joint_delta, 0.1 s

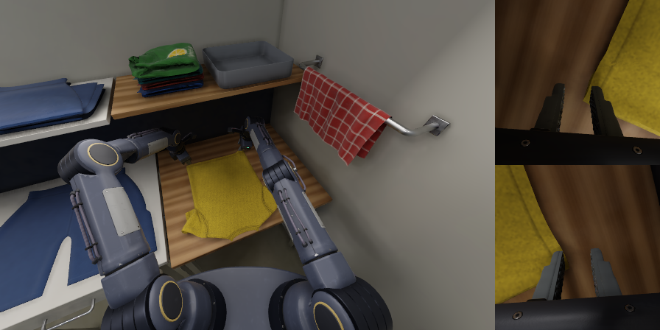R joints -17 93 -50 7 45 62 -89, 767 38 802, 35 31 -89, 92 9 39, 28. L joints 19 54 17 67 -43 44 -42, 665 306 799, 32 -1 -95, -77 -59 -25, 27. Torso joints 454. Base. Head 0 49. Camera 53 1 1465, 66 0 -75, 0 -100 0

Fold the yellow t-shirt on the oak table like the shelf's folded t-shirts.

R446445504634523465511500 L485493483490518521567500 B500500500 E501499
